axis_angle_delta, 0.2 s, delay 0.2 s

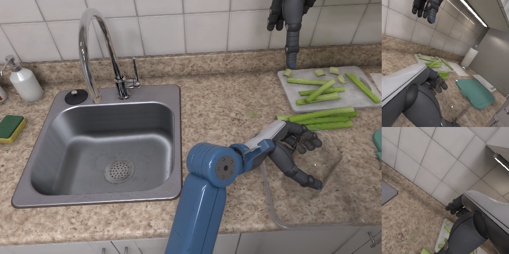R 769 34 296, 0 0 -100, 100 0 0, 136, tips 21 -15 175, 30 148 177, 6 149 178, -18 150 173, -40 147 146. L 524 -15 117, -24 -84 -49, -96 28 0, 95, tips 20 -8 177, 30 -122 178, 6 -125 178, -18 -123 173, -40 -121 155. Camera 161 273 674, 66 0 -75, -4 -100 -4

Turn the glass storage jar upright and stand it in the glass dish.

right position: 0.0 0.0 0.0
left position: 0.3 0.9 0.2; gripper: 11.9; thumb: 0.1 1.3 0.0; index: 0.0 -1.5 0.0; middle: 0.0 -1.3 0.0; ring: 0.0 -1.4 0.0; little: 0.0 -1.8 -0.5
